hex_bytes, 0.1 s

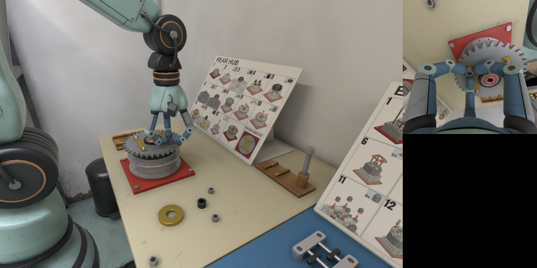R -78 252 492, 0 100 0, -96 0 27, 19, tips 0 -17 132, 15 9 133, -15 9 132. Base. Camera 345, 0 42 91, 100 -1 0

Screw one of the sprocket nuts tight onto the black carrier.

8008008008007FF874F03800800800800800800800800800800800800
